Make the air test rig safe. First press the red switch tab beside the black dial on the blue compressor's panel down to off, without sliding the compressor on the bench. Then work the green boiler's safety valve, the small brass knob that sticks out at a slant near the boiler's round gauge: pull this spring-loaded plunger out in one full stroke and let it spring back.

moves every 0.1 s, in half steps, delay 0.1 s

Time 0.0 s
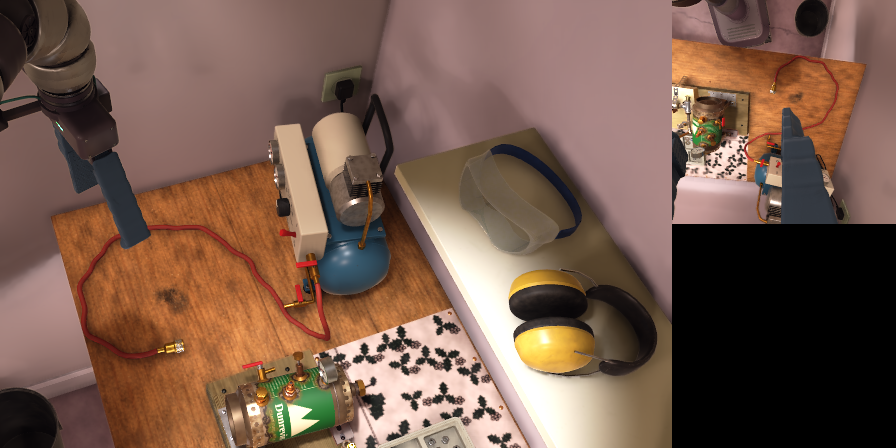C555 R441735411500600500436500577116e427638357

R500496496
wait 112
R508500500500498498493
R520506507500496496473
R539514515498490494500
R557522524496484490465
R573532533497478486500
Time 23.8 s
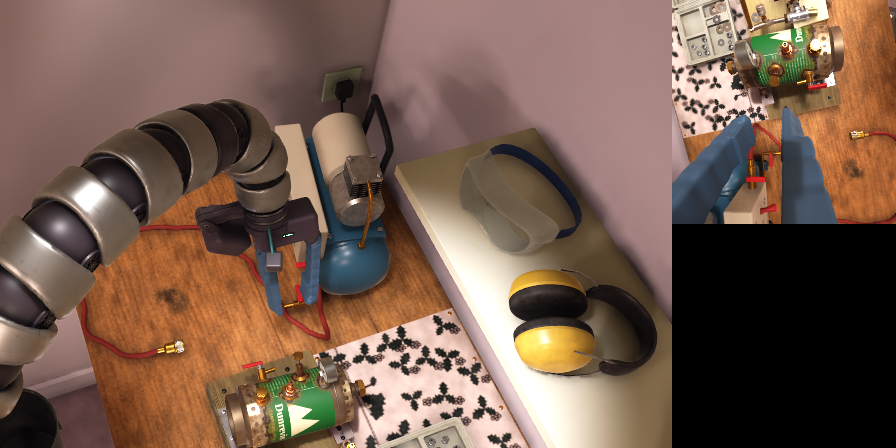C555 R512791395514595472405505468037e473681379

R503508472494500504500
R501502484496502502500
hold
hold
hold
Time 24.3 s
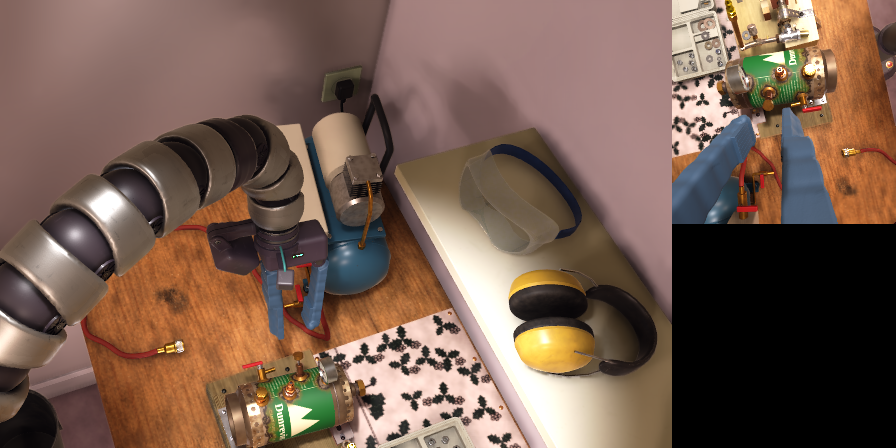C555 R513793389511594467405500469037e475683379

hold
R502498498
R504500498
hold
hold
hold
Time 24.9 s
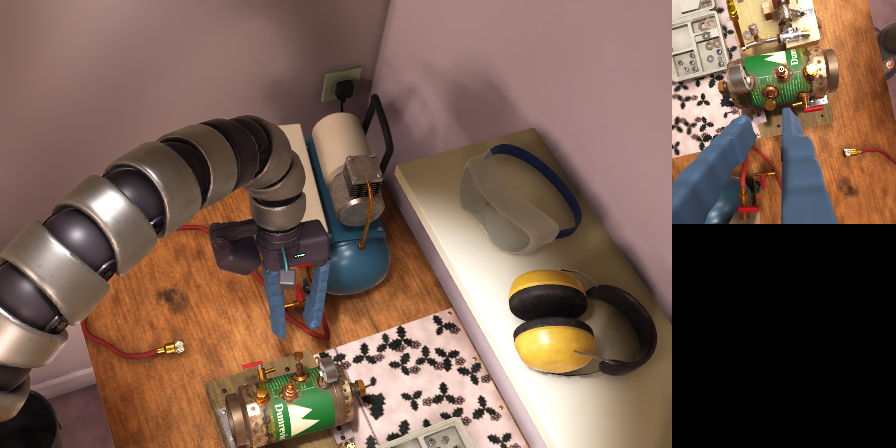C555 R514794390511594467405500469037e475683379

R500502496
R502508494
R504516492
R506524488
R509536484
R509542480
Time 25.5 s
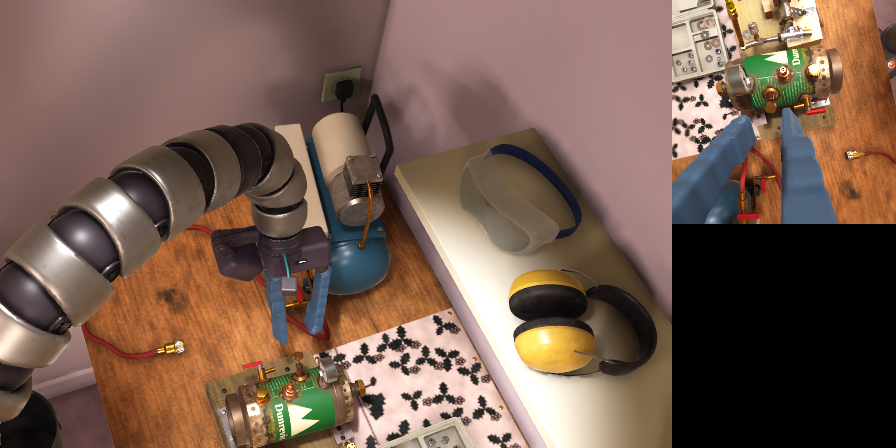C555 R515799388511594467405500468037e478688379

R509544482
R511542484
R511536486
R509528486
R504518490
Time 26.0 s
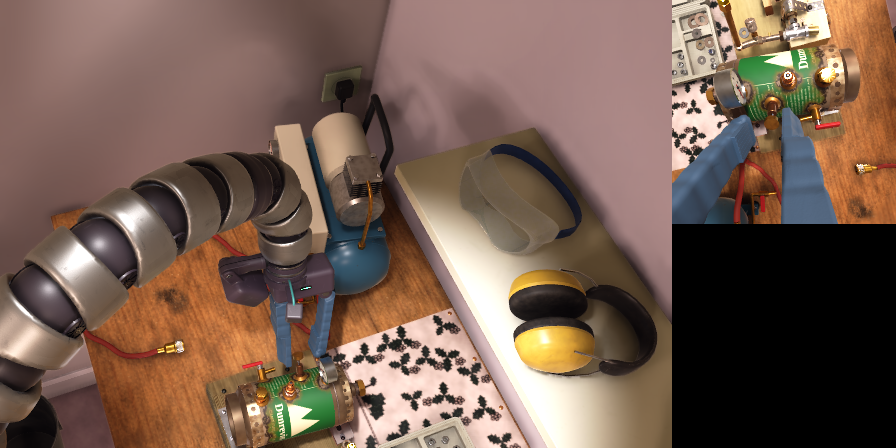C555 R518811384510594467405499469037e482695379

R502510494
R502504498
R500500498
hold
R498496498500498500463
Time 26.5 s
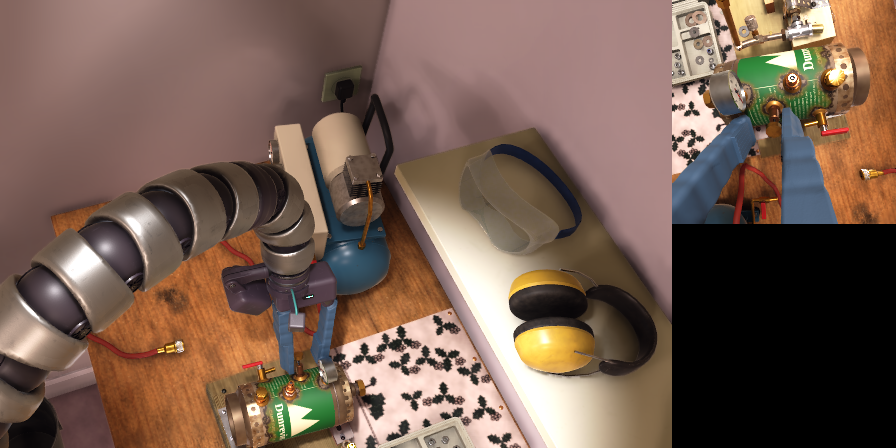C555 R519814383511594467405500468037e482696379

hold
hold
hold
hold
R496496496
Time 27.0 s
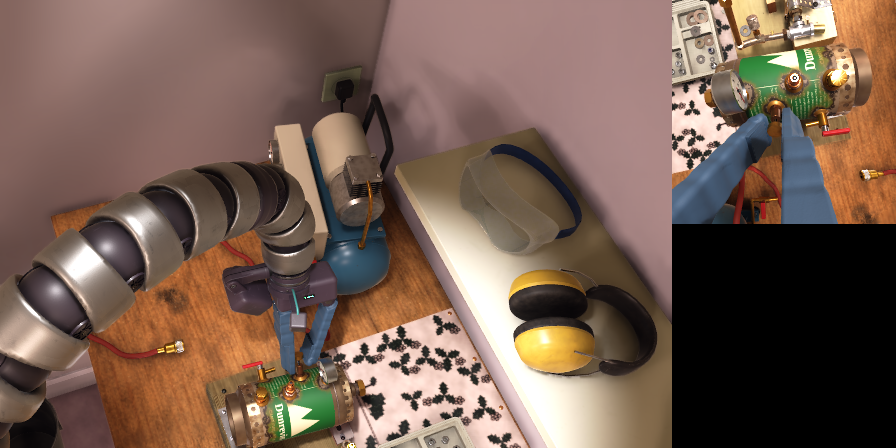C555 R519814384511594467405500468016e482696379

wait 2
R494492500
R494488502
R492486504
R492486504
R492486504
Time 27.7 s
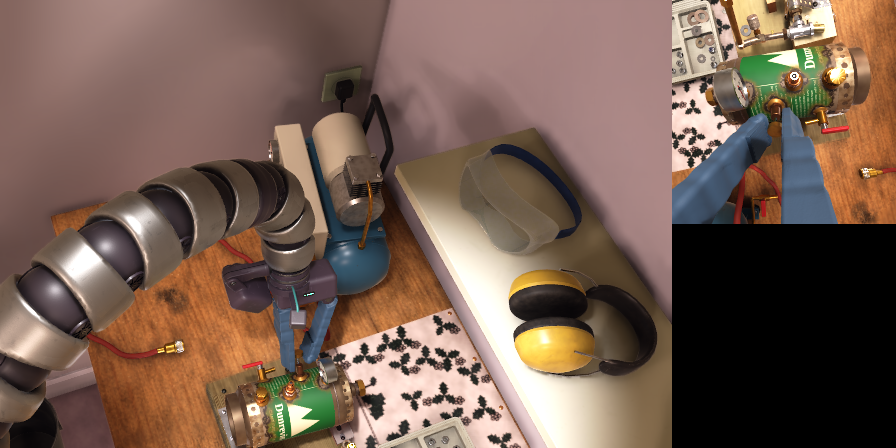C555 R519813384511594467405500468016e482696379

R492486504
hold
R494484504
hold
hold
R494484504500500498521
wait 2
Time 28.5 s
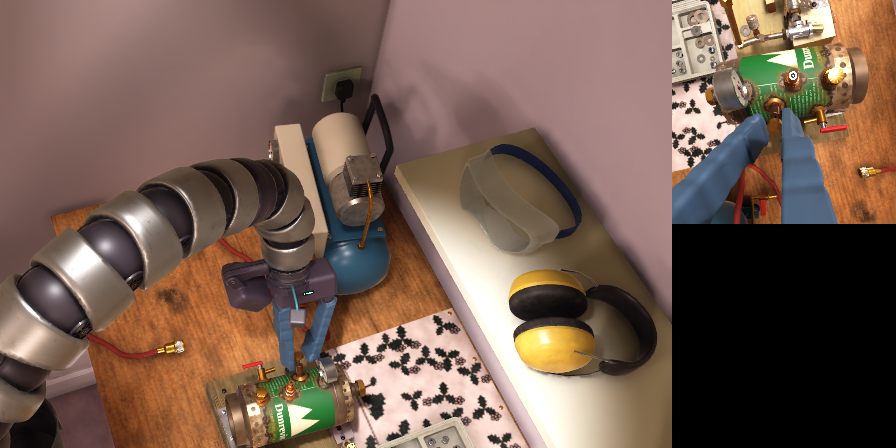C555 R518811385511594467405500468035e481695379

R500498500
R498494500
R494482502
R492464508
R489442514
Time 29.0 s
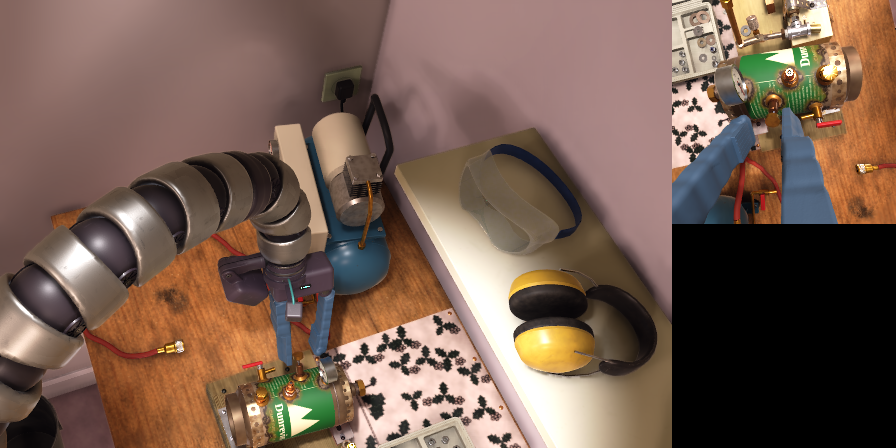C555 R517807386511594467405500468037e480692380

R487428520
R489424524
R491436520
R494458510
R496478504
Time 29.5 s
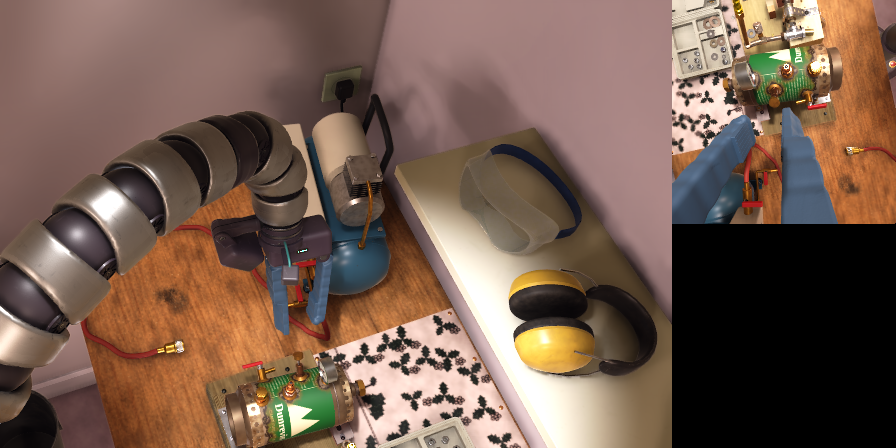C555 R515791392512594468405501468037e475682380

R498490500
hold
hold
hold
hold
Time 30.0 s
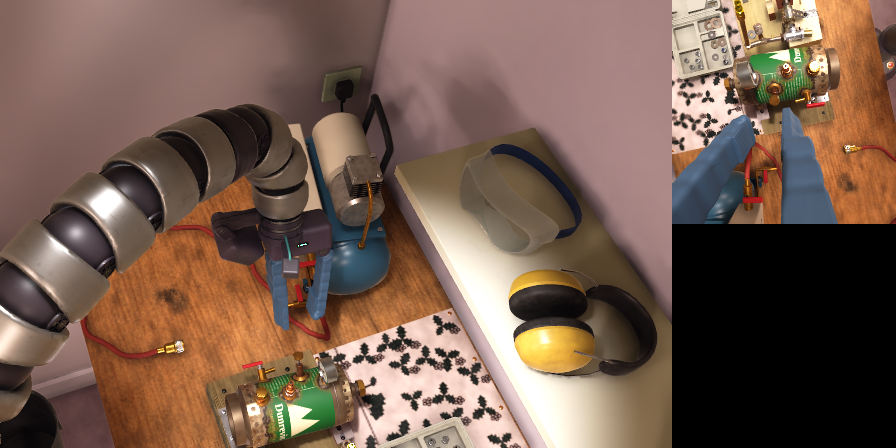C555 R514790392511594467405500468037e475682380

hold
hold
hold
hold
hold
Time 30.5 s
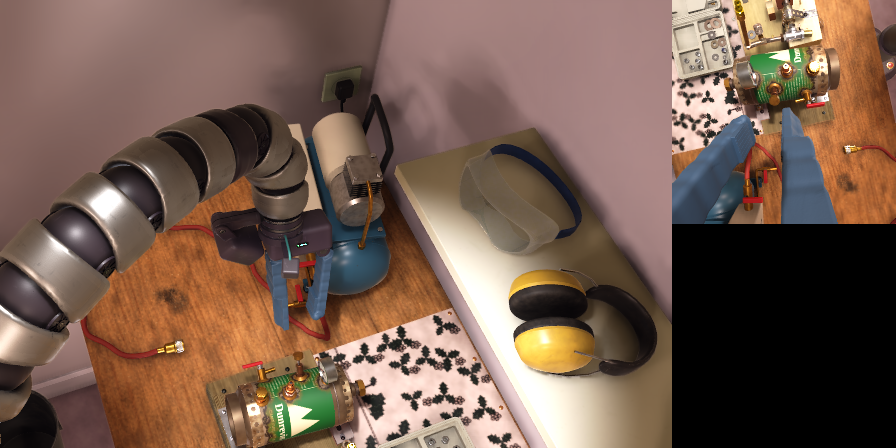C555 R514790392511594467405500468037e475682380

done
